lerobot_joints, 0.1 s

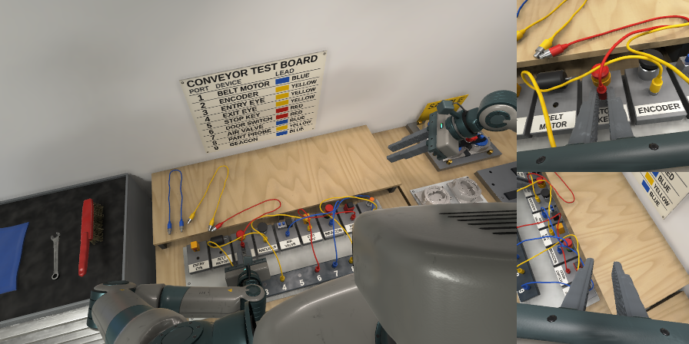R joints 110 86 -120 130 94 -47 -18, 474 -335 1186, 32 48 -82, 84 -54 1, 30. L joints 34 39 -109 129 -29 -96 104, 398 164 916, 78 0 -62, 1 -100 0, 14. Torso joints 934. Base. Camera 78 122 1861, 54 -7 -84, -23 -97 -6
{"right_j1.pos": 110.0, "right_j2.pos": 86.3, "right_j3.pos": -120.3, "right_j4.pos": 130.0, "right_j5.pos": 94.3, "right_j6.pos": -47.0, "right_j7.pos": -18.2, "right_grip.pos": 23, "left_j1.pos": 34.0, "left_j2.pos": 39.4, "left_j3.pos": -109.4, "left_j4.pos": 128.6, "left_j5.pos": -29.1, "left_j6.pos": -95.5, "left_j7.pos": 104.5, "left_grip.pos": 11, "t1.pos": 934.4, "forward.pos": 0.0, "left.pos": 0.0, "turn_left.pos": 0.0}

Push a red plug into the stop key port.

{"right_j1.pos": 110.1, "right_j2.pos": 86.5, "right_j3.pos": -120.2, "right_j4.pos": 130.2, "right_j5.pos": 94.4, "right_j6.pos": -47.2, "right_j7.pos": -18.2, "right_grip.pos": 23, "left_j1.pos": 34.6, "left_j2.pos": 39.5, "left_j3.pos": -109.6, "left_j4.pos": 129.3, "left_j5.pos": -28.1, "left_j6.pos": -95.7, "left_j7.pos": 104.3, "left_grip.pos": 0, "t1.pos": 933.6, "forward.pos": 0.0, "left.pos": 0.0, "turn_left.pos": 0.0}
